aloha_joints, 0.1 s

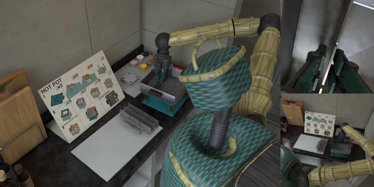R joints 137 59 42 118 -72 -75 120, 632 -334 141, 0 1 -100, -96 -29 0, 15. Torso joints 508. Base. Camera -230 523 1121, 58 -47 -67, -64 -77 -1
[2.392, 1.027, 0.734, 2.057, -1.252, -1.305, 2.094, 0.13, 0.508, 0.000, 0.000, 0.000]

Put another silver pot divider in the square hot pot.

[2.397, 1.030, 0.750, 2.052, -1.242, -1.325, 2.091, 0.13, 0.508, 0.000, 0.000, 0.000]
